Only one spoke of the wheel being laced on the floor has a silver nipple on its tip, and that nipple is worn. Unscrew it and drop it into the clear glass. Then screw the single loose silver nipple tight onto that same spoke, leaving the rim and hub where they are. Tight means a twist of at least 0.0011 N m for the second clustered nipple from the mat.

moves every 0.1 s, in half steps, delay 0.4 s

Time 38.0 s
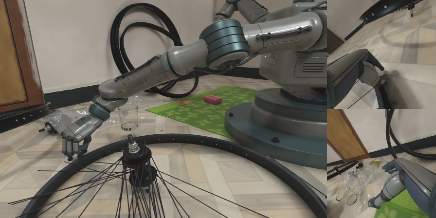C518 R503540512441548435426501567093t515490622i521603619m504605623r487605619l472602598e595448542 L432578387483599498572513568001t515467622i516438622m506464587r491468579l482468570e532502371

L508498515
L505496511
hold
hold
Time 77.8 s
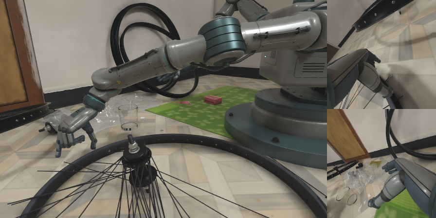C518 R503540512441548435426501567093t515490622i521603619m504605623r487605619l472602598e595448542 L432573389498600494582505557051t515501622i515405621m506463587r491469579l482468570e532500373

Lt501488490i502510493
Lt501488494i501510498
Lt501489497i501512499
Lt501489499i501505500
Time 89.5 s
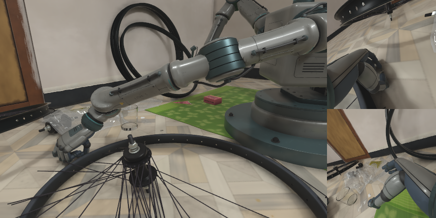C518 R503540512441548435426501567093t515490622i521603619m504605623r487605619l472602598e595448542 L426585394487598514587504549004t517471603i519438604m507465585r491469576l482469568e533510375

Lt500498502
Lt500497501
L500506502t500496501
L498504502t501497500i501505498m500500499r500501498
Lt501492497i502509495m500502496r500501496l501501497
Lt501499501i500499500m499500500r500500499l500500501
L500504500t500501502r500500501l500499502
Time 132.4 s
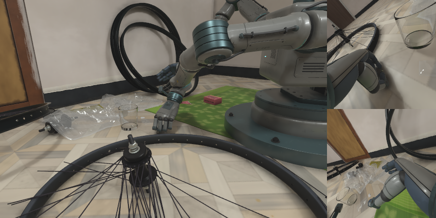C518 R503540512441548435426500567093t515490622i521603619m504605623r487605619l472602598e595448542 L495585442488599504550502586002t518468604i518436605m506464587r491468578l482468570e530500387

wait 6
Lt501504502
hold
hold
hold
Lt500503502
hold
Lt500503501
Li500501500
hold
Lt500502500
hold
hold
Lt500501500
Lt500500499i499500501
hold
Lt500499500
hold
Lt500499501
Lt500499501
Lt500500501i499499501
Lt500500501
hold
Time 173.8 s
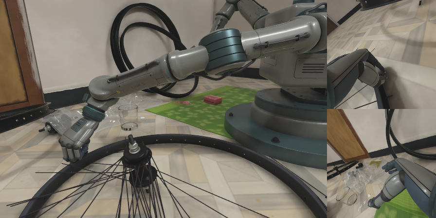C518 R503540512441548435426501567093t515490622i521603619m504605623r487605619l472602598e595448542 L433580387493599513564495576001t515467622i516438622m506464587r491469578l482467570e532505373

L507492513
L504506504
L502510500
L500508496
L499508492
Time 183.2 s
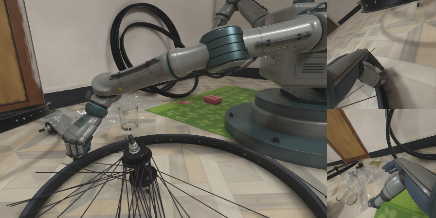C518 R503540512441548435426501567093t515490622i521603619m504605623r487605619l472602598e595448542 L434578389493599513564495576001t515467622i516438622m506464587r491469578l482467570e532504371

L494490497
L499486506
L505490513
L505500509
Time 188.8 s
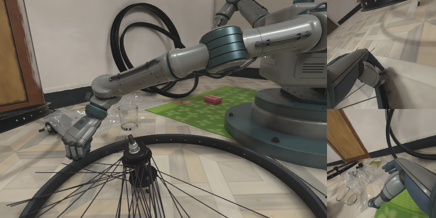C518 R503540512441548435426501567093t515490622i521603619m504605623r487605619l472602598e595448542 L434579388493599513564495576001t515467622i516438622m506464587r491469578l482467570e532504372

L505498511
L504508504
L500510498
L499508494
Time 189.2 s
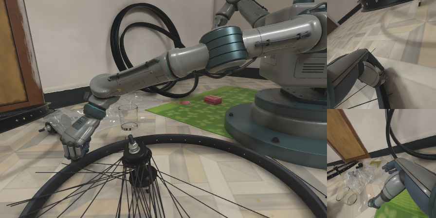C518 R503540512441548435426501567093t515490622i521603619m504605623r487605619l472602598e595448542 L434578388493599513564495576001t515467622i516438622m506464587r491469578l482467570e532504372

L499508492
L499508492
L497500494
L494490497
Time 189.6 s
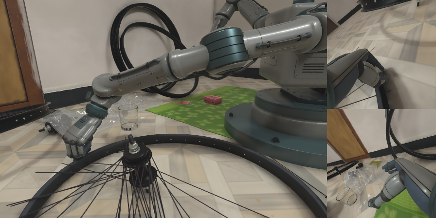C518 R503540512441548435426501567093t515490622i521603619m504605623r487605619l472602598e595448542 L434579389493599513564495576001t515467622i516439622m506464587r491469578l482467570e533505371

L499486506
L504490515
L505498511
L504506504
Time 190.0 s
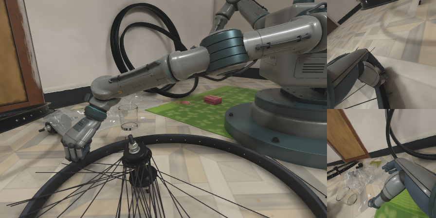C518 R503540512441548435426501567093t515490622i521603619m504605623r487605619l472602598e595448542 L434580388493599513564495576001t515467622i516438622m506464587r491469578l482467570e533505371

L502510496
L499508494
L497508492
L497510492
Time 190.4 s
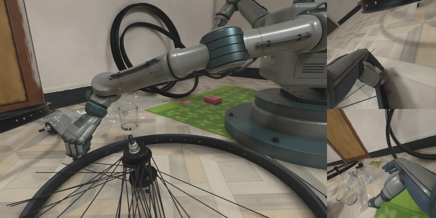C518 R503540512441548435426501567093t515490622i521603619m504605623r487605619l472602598e595448542 L434578390493599513564495576001t515467622i516438622m506464587r491469578l482467570e532504371

L497504494
L497496494
L496494496
hold
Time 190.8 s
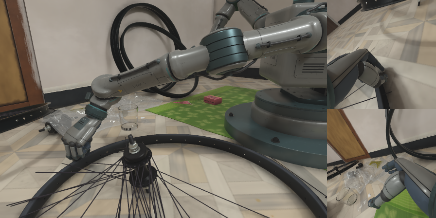C518 R503540512441548435426501567093t515490622i521603619m504605623r487605619l472602598e595448542 L434579388493599513564495576001t515467622i516438622m506464587r491469578l482467570e533505371

hold
hold
L505492509
L508486517
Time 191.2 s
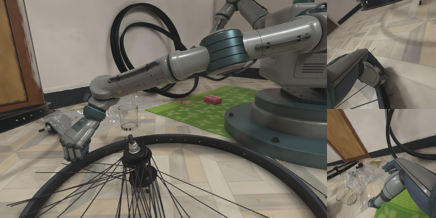C518 R503540512441548435426501567093t515490622i521603619m504605623r487605619l472602598e595448542 L433579387493599513564495576001t515467622i516438622m506464587r491469578l482467570e533505372

L507492513
L504506504
L500510496
L499508494
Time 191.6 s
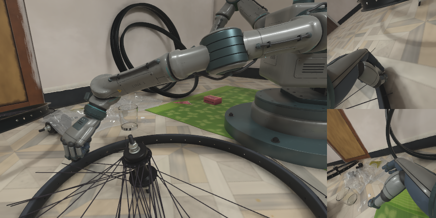C518 R503540512441548435426501567093t515490622i521603619m504605623r487605619l472602598e595448542 L434578388493599513564495576001t515467622i516438622m506464587r491469578l482467570e533505371

L499508494
L497508494
L497500494
L496490498
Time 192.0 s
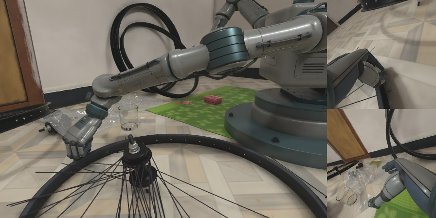C518 R503540512441548435426501567093t515490622i521603619m504605623r487605619l472602598e595448542 L434579389493599513564495576000t515467622i516439622m506464587r491469578l482467570e533504371

L499486506
L505488513
L505498511
L504508502
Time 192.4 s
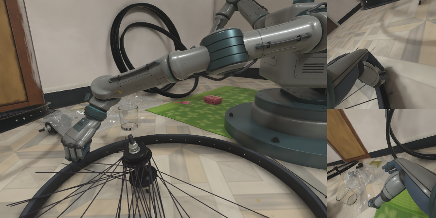C518 R503540512441548435426501567093t515490622i521603619m504605623r487605619l472602598e595448542 L434579387493599513564495576001t515467622i516438622m506464587r491469578l482467570e533505371

L502510498
L499506494
L497508492
L497508494
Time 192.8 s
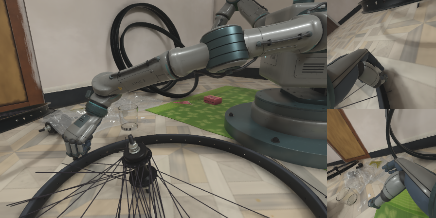C518 R503540512441548435426501567093t515490622i521603619m504605623r487605619l472602598e595448542 L434578389493599513564495576001t515467622i516438622m506464587r491469578l482467570e533504371

L497500494
L496490498
L499486506
L505488513
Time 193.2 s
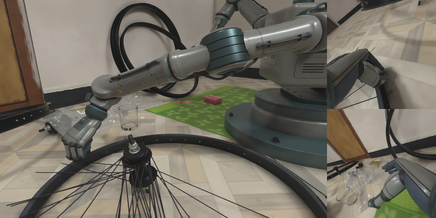C518 R503540512441548435426501567093t515490622i521603619m504605623r487605619l472602598e595448542 L434580388493599513564495576001t515467622i516438622m506464587r491469578l482467570e533505371

L505498511
L504508502
L502512498
L499508494
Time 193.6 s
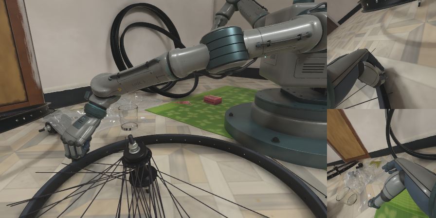C518 R503540512441548435426501567093t515490622i521603619m504605623r487605619l472602598e595448542 L434578389493599513564495576001t515467622i516438622m506464587r491469578l482467570e533504371

L497508494
L497508494
L497500494
L496490498
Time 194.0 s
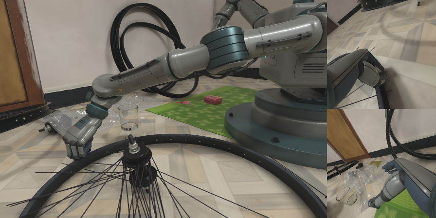C518 R503540512441548435426501567093t515490622i521603619m504605623r487605619l472602598e595448542 L435579389493599513564495576001t515467622i516439622m506464587r491469578l482467570e533504371

L499484506
L505488513
L505498509
L504508502
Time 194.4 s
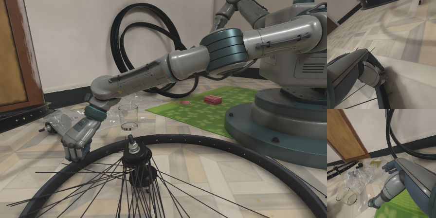C518 R503540512441548435426501567093t515490622i521603619m504605623r487605619l472602598e595448542 L434579387493599513564495576001t515467622i516438622m506464587r491469578l482467570e533505371

L502510498
L498508496
L497508494
L497510492
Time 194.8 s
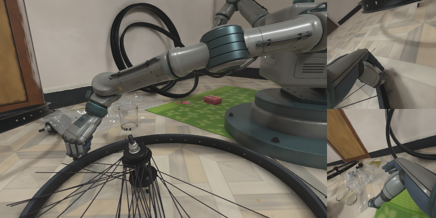C518 R503540512441548435426501567093t515490622i521603619m504605623r487605619l472602598e595448542 L434578389493599513564495576001t515467622i516438622m506464587r491469578l482467570e532504371

L497504492
L495496493
hold
hold
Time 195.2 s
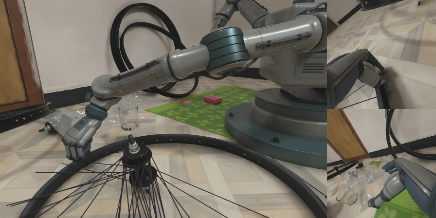C518 R503540512441548435426501567093t515490622i521603619m504605623r487605619l472602598e595448542 L434580388493599513564495576001t515467622i516438622m506464587r491469578l482467570e533505371

hold
L503490508
L508486517
L507494513
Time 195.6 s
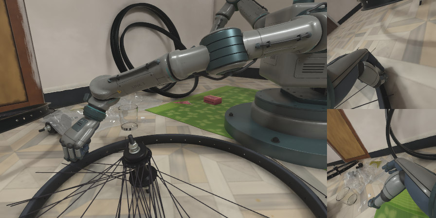C518 R503540512441548435426501567093t515490622i521603619m504605623r487605619l472602598e595448542 L433579387493599513564495576001t515467622i516438622m506464587r491469578l482467570e533505371

L504506502
L502510498
L499508494
L497508492
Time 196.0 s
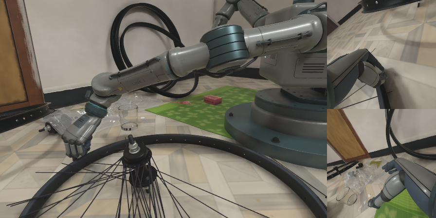C518 R503540512441548435426501567093t515490622i521603619m504605623r487605619l472602598e595448542 L434577389492599513564495576001t515467622i516438622m506464587r491469578l482467570e533504371

L499508492
L497500494
L494490497
L499486506
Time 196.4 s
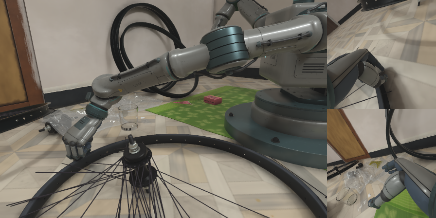C518 R503540512441548435426501567093t515490622i521603619m504605623r487605619l472602598e595448542 L434579388493599513564495576001t515467622i516438622m506464587r491469578l482467570e533504371

L504488515
L505498511
L504508502
L502510498
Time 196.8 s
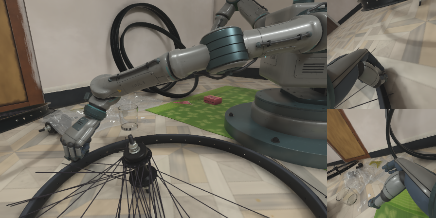C518 R503540512441548435426501567093t515490622i521603619m504605623r487605619l472602598e595448542 L434578387493599513564495576001t515467622i516438622m506464587r491469578l482467570e533504371

L499508494
L499508492
L499508492
L497500494
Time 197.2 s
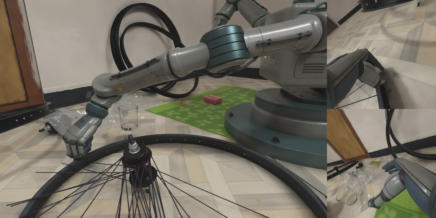C518 R503540512441548435426501567093t515490622i521603619m504605623r487605619l472602598e595448542 L435579389493599513564495576001t515467622i516438622m506464587r491469578l482467570e532504371

L494490497
L497484506
L504488515
L507500511
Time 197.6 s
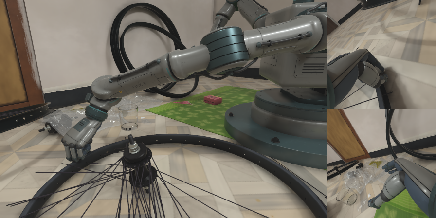C518 R503540512441548435426501567093t515490622i521603619m504605623r487605619l472602598e595448542 L434580387493599513564495576001t515467622i516438622m506464587r491469578l482467570e533505371

L504508502
L500510498
L499506494
L499508494
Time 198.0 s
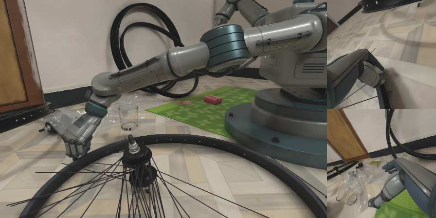C518 R503540512441548435426501567093t515490622i521603619m504605623r487605619l472602598e595448542 L434577389493599513564495576001t515467622i516438622m506464587r491469578l482467570e532503371

L499510492
L497500494
L494490497
L497484506
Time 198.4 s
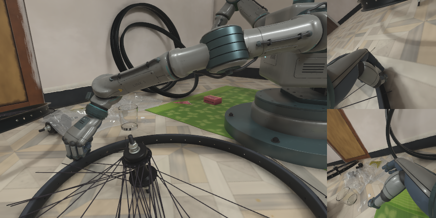C518 R503540512441548435426501567093t515490622i521603619m504605623r487605619l472602598e595448542 L434579388493599513564495576001t515467622i516439622m506464587r491469578l482467570e533504371

L505488513
L507498511
L504508504
L500510498
